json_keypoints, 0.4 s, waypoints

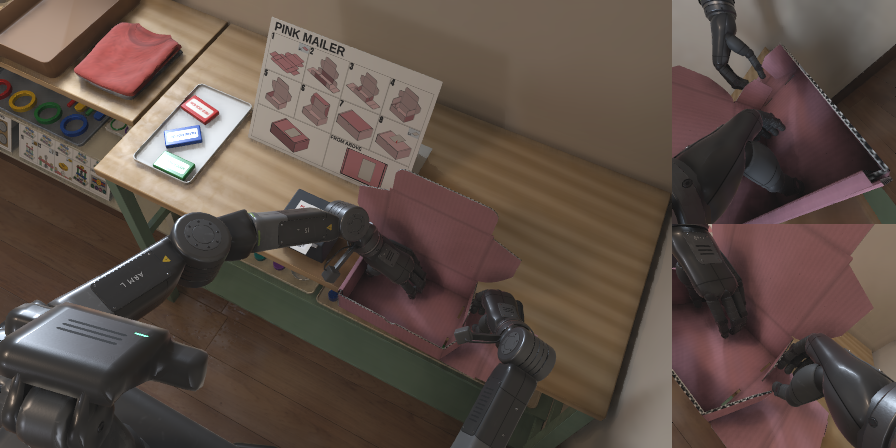R 572 -276 793, 8 22 -97, 93 33 16, 20, tips 15 30 125, 21 65 125, 4 65 125, -13 65 122, -28 67 109. L 580 -87 757, 18 -1 -98, 0 100 -1, 84, tips 14 3 124, 21 -96 125, 4 -96 126, -12 -97 121, -27 -96 107. Base. Camera -8 -250 1924, 48 24 -84, 47 -88 1
{"right": {"points": [561.4, -301.6, 910.0, 552.9, -282.2, 790.2, 590.2, -268.9, 796.4], "thumb": [14.7, 29.7, 124.6], "index": [20.7, 64.8, 125.1], "middle": [3.8, 64.8, 125.2], "ring": [-12.6, 65.4, 121.7], "little": [-27.8, 67.4, 109.3]}, "left": {"points": [558.9, -85.0, 874.8, 580.1, -34.5, 756.0, 580.3, -138.9, 757.5], "thumb": [14.5, 3.3, 124.4], "index": [21.0, -96.2, 125.3], "middle": [3.7, -96.1, 125.5], "ring": [-12.2, -96.8, 121.1], "little": [-27.1, -95.7, 106.7]}, "base": [0.0, 0.0, 0.000]}

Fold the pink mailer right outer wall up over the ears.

{"right": {"points": [534.1, -268.1, 895.0, 558.5, -240.6, 778.8, 593.3, -226.7, 796.9], "thumb": [15.7, 28.4, 124.1], "index": [20.7, 65.1, 125.1], "middle": [3.9, 64.5, 125.1], "ring": [-12.6, 65.4, 121.8], "little": [-27.8, 67.3, 109.3]}, "left": {"points": [557.0, -80.8, 862.5, 578.1, -33.1, 743.2, 577.9, -134.2, 745.5], "thumb": [17.4, 0.3, 124.3], "index": [21.3, -96.1, 126.0], "middle": [3.7, -96.3, 125.5], "little": [-27.4, -97.3, 106.6]}, "base": [0.1, 0.0, 0.000]}
